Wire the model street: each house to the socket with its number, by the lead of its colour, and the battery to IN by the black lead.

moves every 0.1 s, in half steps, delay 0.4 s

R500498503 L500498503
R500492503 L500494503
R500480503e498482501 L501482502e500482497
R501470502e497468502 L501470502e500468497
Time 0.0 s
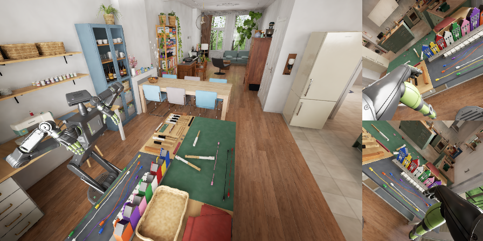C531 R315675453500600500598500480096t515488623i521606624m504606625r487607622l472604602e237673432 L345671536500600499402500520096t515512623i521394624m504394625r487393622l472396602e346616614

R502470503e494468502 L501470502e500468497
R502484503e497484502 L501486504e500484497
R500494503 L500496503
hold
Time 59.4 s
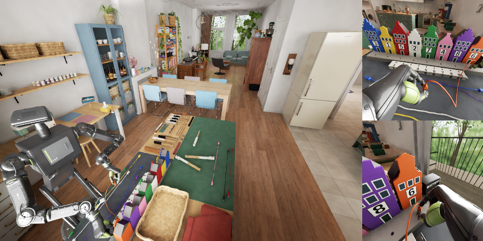C531 R395756364559580512528494404006t514533623i516563625m507545564r490543556l478541552e284720369 L372747440507579439401500488001t515464624i516441626m507455563r490457556l478458551e345722542

R438462496503484500500r500500502l500500502 L526486482500474500500t502493498i501507498r500501501
R440478502503476500500r500500502 L537494473500464500500t501494498i501506498m500500501l500500501
R444490503504468502500m499500501l500500502e431474458 L545500467500454500500t501491497i501508497m500500502e505520407
R447500507504464502500e432470459 L550506463502448499500i501509497m500500501e504514395
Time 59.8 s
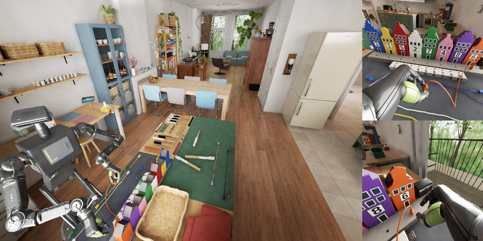C531 R386747362559580513530493405008t514530624i515564625m507542570r490541563l479539557e276718361 L373745440508579439401499486001t515464625i516441626m507455563r490457556l478458551e345722541

R448502508506464501500e434468465 L551508462500446500500t501490497i502510497l501500500e498510392
R450502511506466501500 L555508459500450500500t501486495i502515495m500500499e494502393
R455500510504468502500 L559508458500454500500t501482493i503519493r499499499l500500499e495490394
R463500509503474500500 L559512458500462500500t502479492i504521492e497480406
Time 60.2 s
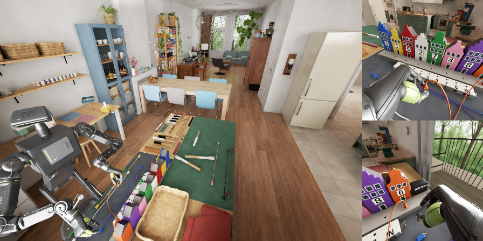C531 R374742363555580524546496411009t515529624i515564625m506543574r490541566l479539559e262714352 L381744435523579443408499462001t516464624i516440626m507455564r490458557l478458552e347726526

R475498507503482500500 L557516460500474500500t502478491i504523491m500500499
R487498506501490502500 L550520466500486500500t503476490i504525489
L536524474500494500500t504478491i501524489
R498498504 L523524484t506480492i500521490
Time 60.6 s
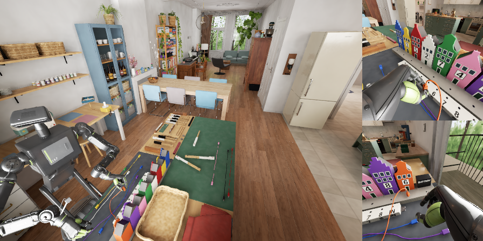C531 R362742365546579540566499425009t515529624i515564625m506543574r490541566l478539560e249708346 L394746426543579456428500431000t516463624i516441626m507455564r490457557l478458552e346726503

L509520495t506482493i502519492
L501512502t505485495i503514495r500500499
R498496501 Lt502491497i501509497
Lt501492498i501507498
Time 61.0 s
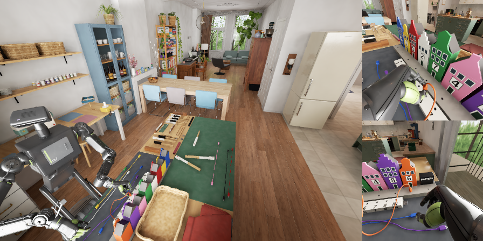C531 R359743365542579545573500431009t515529624i515564625m506543574r490541566l478539560e246705344 L405751419548579462438500421000t513463624i517441626m507455563r489457556l478458551e345722490

hold
Lt501491497i501509497
hold
hold
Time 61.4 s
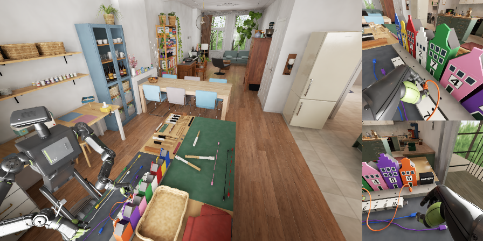C531 R359743365542579545573500431009t515529624i515564625m506543574r490541566l478539560e246705344 L406754418548579462438500421000t516463624i516441626m507455563r490457556l478458551e345722489

hold
Lt501490497i502510497
R499498506 L501498504t501489497i502511497
hold
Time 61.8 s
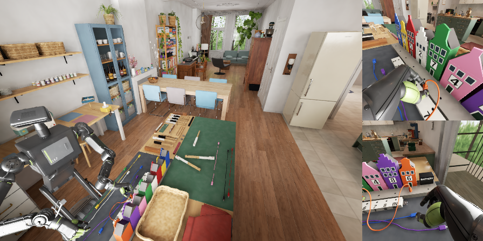C531 R359743365542579545573500431009t515529624i515564625m506543574r490541566l478539560e246705344 L406754418548579462438500422001t516464624i516441626m507455563r490457556l478458551e345722489

hold
R500496503 Lt500490497i501510497
Lt500492497i501509497
Lt500491497r500500501
L497500502t501487495i502513495
